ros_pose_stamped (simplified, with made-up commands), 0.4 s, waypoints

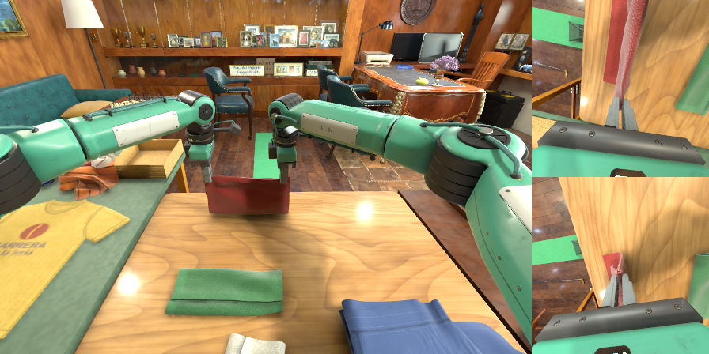R 758 -53 938, 10 0 -99, -99 -4 -10, 8. L 749 168 946, 8 0 -100, -100 -4 -8, 6. Base. Head 0 32. Camera 147 1 1325, 85 0 -53, 0 -100 0
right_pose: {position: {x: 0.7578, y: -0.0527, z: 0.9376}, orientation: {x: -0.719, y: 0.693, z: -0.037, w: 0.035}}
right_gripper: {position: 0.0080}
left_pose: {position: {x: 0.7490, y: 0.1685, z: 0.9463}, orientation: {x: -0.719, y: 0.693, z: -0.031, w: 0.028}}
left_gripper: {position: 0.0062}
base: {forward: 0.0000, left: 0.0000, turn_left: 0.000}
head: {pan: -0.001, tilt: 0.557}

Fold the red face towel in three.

right_pose: {position: {x: 0.7246, y: -0.0530, z: 0.9172}, orientation: {x: -0.720, y: 0.694, z: -0.015, w: 0.013}}
right_gripper: {position: 0.0062}
left_pose: {position: {x: 0.7165, y: 0.1692, z: 0.9252}, orientation: {x: -0.720, y: 0.694, z: -0.007, w: 0.005}}
left_gripper: {position: 0.0043}
base: {forward: 0.0003, left: 0.0000, turn_left: 0.000}
head: {pan: -0.005, tilt: 0.563}
